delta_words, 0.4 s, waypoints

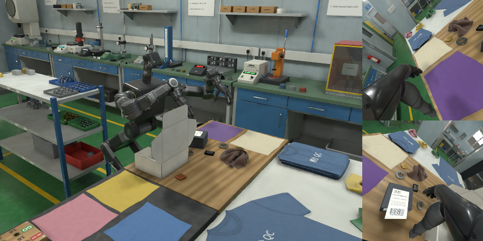R 31 656 1717, 0 100 0, 76 0 -65, 96, tips 15 -12 123, 21 106 124, 4 106 125, -13 107 122, -28 104 102. L 292 654 2034, 0 100 0, -76 0 65, 96, tips 15 12 123, 21 -106 124, 4 -106 125, -13 -107 122, -28 -104 102. Base. Camera 1659, 0 36 93, 100 -1 0

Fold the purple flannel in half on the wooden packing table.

R right 0 L right 0 B504575499
